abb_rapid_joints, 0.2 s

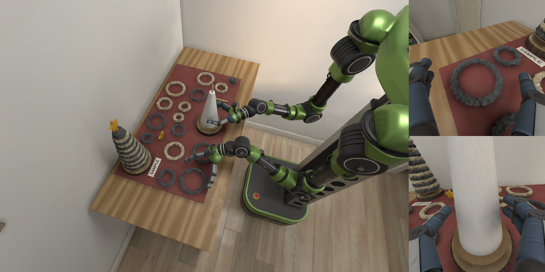R joints -24 -8 120 40 -35 59, 582 0 945, 98 10 -15, 10 -100 0, 89, tips 0 -54 146, 12 53 147, -12 53 147. L joints -8 -6 122 -28 -54 131, 560 312 898, 45 78 -44, 85 -53 -7, 126, tips 0 82 142, 12 -81 143, -12 -81 143. Torso joints 520. Base. Camera 461 610 1771, 12 -49 -86, -96 -29 3
T_ROB_R: MoveAbsJ [-24.1,-8.2,120.1,39.6,-35.3,59.1], vmax, fine, tool0;
T_ROB_R: g_MoveTo 89.3;
T_ROB_R: Set_thumb [0.0,-53.6,145.8];
T_ROB_R: Set_index [11.5,52.6,147.0];
T_ROB_R: Set_middle [-11.5,52.9,147.0];
T_ROB_L: MoveAbsJ [-8.0,-6.2,122.2,-27.9,-53.8,131.4], vmax, fine, tool0;
T_ROB_L: g_MoveTo 126.1;
T_ROB_L: Set_thumb [0.0,82.1,141.6];
T_ROB_L: Set_index [11.5,-81.1,142.7];
T_ROB_L: Set_middle [-11.5,-81.1,142.7];
Set_torso [519.8];
Set_base [0.0,0.0,0.0];

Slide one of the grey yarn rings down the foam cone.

T_ROB_R: MoveAbsJ [-25.1,-10.1,124.0,36.5,-36.5,62.5], vmax, fine, tool0;
T_ROB_R: g_MoveTo 91.6;
T_ROB_R: Set_thumb [0.0,-56.2,145.8];
T_ROB_R: Set_index [11.5,55.3,147.0];
T_ROB_R: Set_middle [-11.5,55.5,146.9];
T_ROB_L: MoveAbsJ [-7.3,-6.6,119.7,-28.2,-50.9,132.4], vmax, fine, tool0;
T_ROB_L: Set_thumb [0.0,82.3,141.4];
T_ROB_L: Set_index [11.5,-81.4,142.1];
T_ROB_L: Set_middle [-11.5,-81.4,142.1];
Set_base [0.0,-0.2,0.0];
